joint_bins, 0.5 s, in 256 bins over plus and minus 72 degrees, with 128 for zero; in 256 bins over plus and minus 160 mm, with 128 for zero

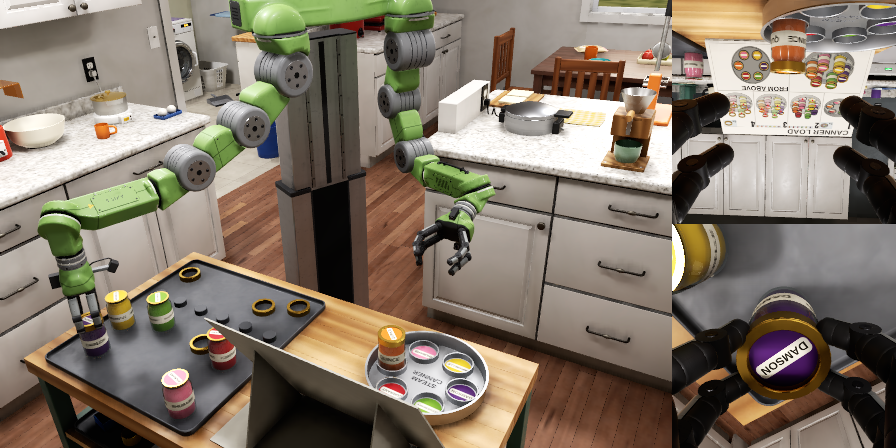R joints 81 52 3 36 144 111 70, 172 -789 95, 0 0 -100, 99 -13 0, 39, tips 19 -27 146, 18 27 146, -18 28 146, -18 -28 146. L joints -7 -19 38 79 85 -76 -140, 513 -58 159, 39 -86 -34, 91 41 0, 67, tips 19 42 146, 18 -41 147, -18 -42 146, -18 42 146. Torso joints 822. Base. Camera 1420 -846 883, -77 44 -46, 52 85 -5

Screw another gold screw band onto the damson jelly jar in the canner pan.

128 133 121 129 129 127 230 49 128 128 128 128 128 128 128 128 128 128 128 128 128 128 128 128 128 128 128 136 128 128 128 128 128 128 128 128 128 128 128 128 128 128 128 128
